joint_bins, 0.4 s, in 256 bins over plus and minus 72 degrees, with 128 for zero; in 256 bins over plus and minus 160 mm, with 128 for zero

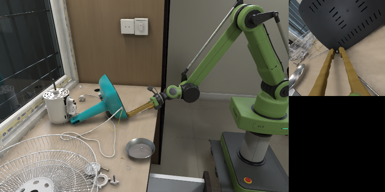R joints 73 37 146 36 22 168, 362 -842 26, 48 -82 -31, -85 -34 -40, 15. Torso joints 14. Camera 1252 -644 606, -88 -12 -46, -13 99 0

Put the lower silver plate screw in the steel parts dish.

128 128 128 127 128 129 0 128
